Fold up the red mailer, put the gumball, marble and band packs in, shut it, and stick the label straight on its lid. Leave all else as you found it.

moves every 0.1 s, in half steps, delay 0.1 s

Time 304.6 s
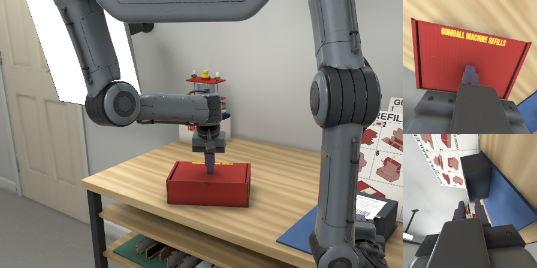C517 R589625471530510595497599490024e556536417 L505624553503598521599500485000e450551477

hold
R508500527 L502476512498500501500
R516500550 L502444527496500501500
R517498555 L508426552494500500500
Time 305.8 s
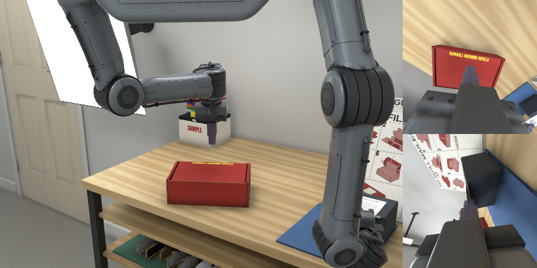C517 R592624482530509595497600491000e561537417 L507605567502599514599500485000e450549497

hold
hold
R498478494
R492452494496498499500
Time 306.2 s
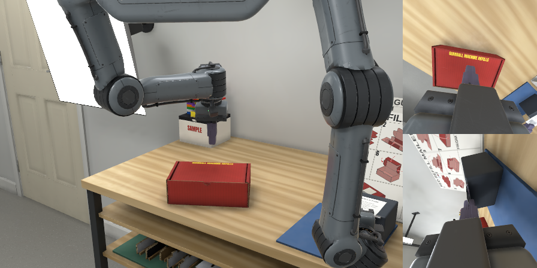C517 R592624482530509595497600492000e560537418 L507605567502599514599500484000e450549497

R463444508497494499500
R430452532499488498500e537464470
R409470556500484500500e532486494
R403484566500484500500e523504512
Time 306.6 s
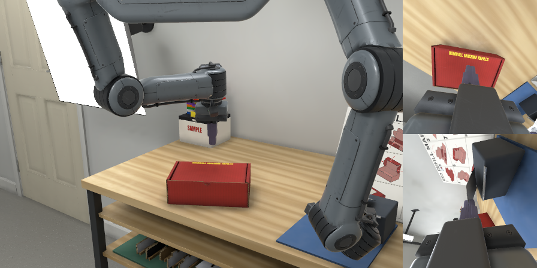C517 R587614483527510596497599490000e568527408 L507605567502599514599500484000e450549497

R399492573500482500500
R397492574500482500500
R401492573500482500500
R401494571500482500500
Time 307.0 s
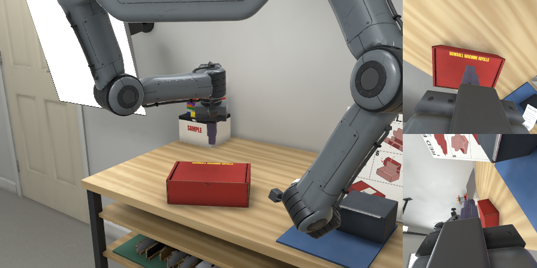C517 R563611500514511598499599489000e571530411 L507605567502599514599500484000e450549497

R399498572500482500500
R399500572500482500500e495536545
R399502573500482500500e493538550
R401504573500482500500e485536553
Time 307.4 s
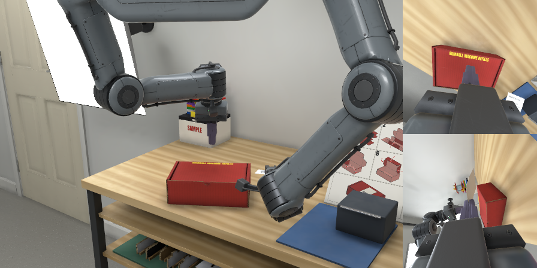C517 R541610516501511599500599489000e571536419 L507605567502599514599500484000e450549497

R401506571500482500500
R400506569500482500500
R405506565498482501500
R414506560498484501500
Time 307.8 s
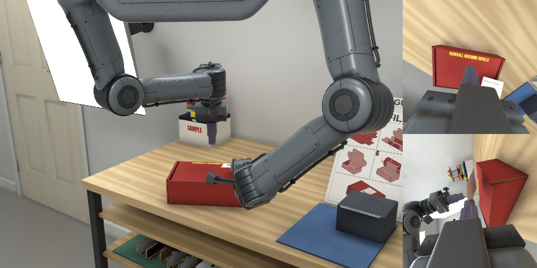C517 R519611532488510599502599490000e565544431 L507605567502599514599500485000e450549497

R431504549500488500500
R450502535500490500500
R476502516
R493502504
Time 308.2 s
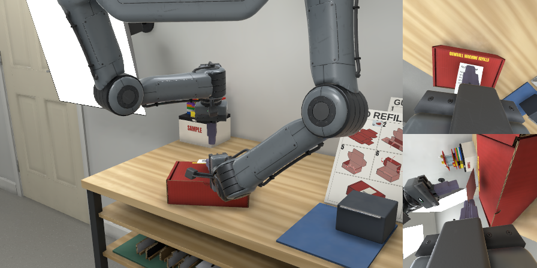C517 R503612543478510597503599490000e560548441 L506605567502599514599501485000e450549497

hold
hold
R503500501
Le489504499
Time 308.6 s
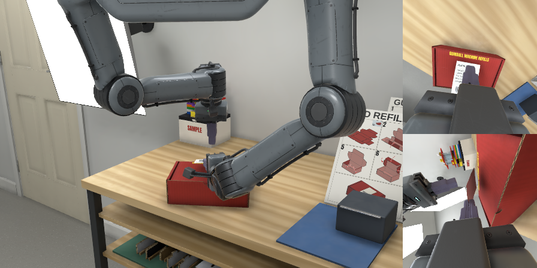C517 R502612543478511597503599490000e559549441 L507605567502599514599500484000e450549497

Le480506498
Le478504496
Le480504496
Le482504495
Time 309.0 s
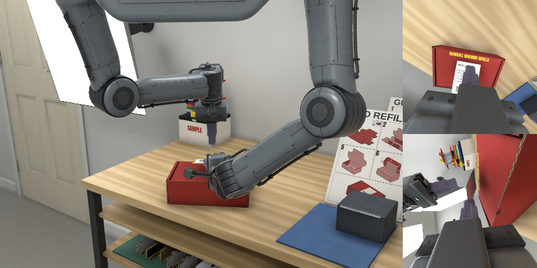C517 R503612543478511597503599490000e560549441 L507605567502599514599501484000e446550497

hold
R500502500 L501504502e488502495
R503516501500498500500 L501522504e493502492
R501528502 L497540505500498500500
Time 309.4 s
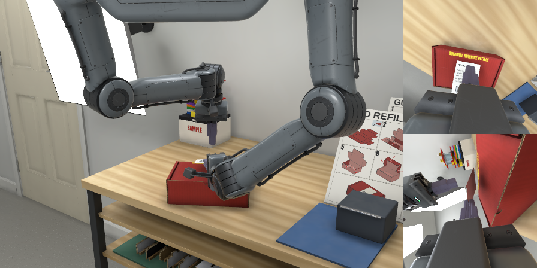C517 R503612543478511597503599490000e559549442 L507606567502599514599501484000e443550497

R503534501500498500500 L501554502
R500532500 L500562500
R500524500 L499556498
R500514500 L500546500
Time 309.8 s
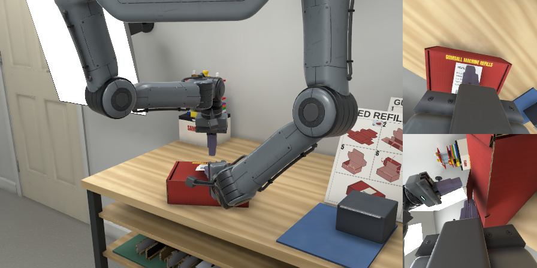C517 R503619544476510597503599490000e556550445 L507617568501599514599501485000e446550495

R500506500 L500534500
R500502500500500500510 L500524500
R500500500500500500509 L498512501
R499500498 L498512501500500500500
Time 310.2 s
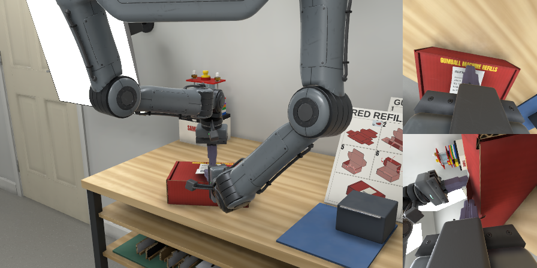C517 R503621544476510597503599490000e555550446 L507624568502599514599500485000e448550494

hold
hold
hold
hold
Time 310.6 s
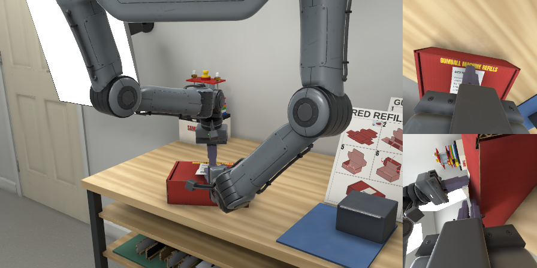C517 R503621544476510597503599490008e555550446 L507624568502599513599500485000e448550494

hold
R502500493
R507500470
R516498445500500500540e521492468
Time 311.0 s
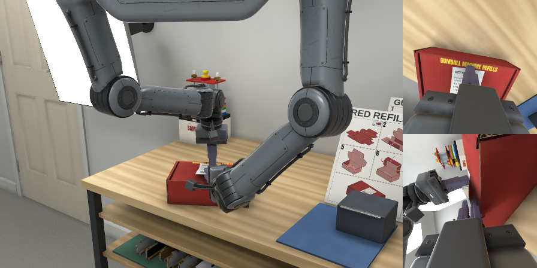C517 R503621544476510597503599490009e555550446 L507624568502599513599500485000e449550494

R527488420500500500540e537484451 L499512498
R539476418500500500540 L499508496
R554468418500500500540 L498498492
R563464428500500500532 L497490482
